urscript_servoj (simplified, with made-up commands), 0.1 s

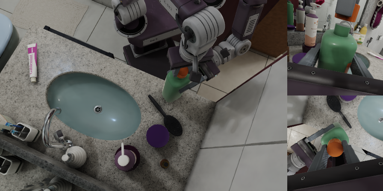R joints -11 14 66 0 100 -161, 399 -124 313, 0 0 -100, -14 -99 0, 37. L joints -12 29 127 107 75 23, 401 -131 217, 17 -98 -11, -99 -17 0, 67. Torso joints 640. Camera 594 -332 1005, -23 9 -97, 35 94 0
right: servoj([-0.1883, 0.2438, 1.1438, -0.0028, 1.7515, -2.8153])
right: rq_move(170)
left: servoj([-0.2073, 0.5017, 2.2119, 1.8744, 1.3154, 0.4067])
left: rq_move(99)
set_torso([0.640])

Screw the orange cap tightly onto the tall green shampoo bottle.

right: servoj([-0.1904, 0.2297, 1.1972, -0.0037, 1.7106, -2.8140])
right: rq_move(192)
left: servoj([-0.2064, 0.4990, 2.2140, 1.8753, 1.3192, 0.4063])
left: rq_move(121)
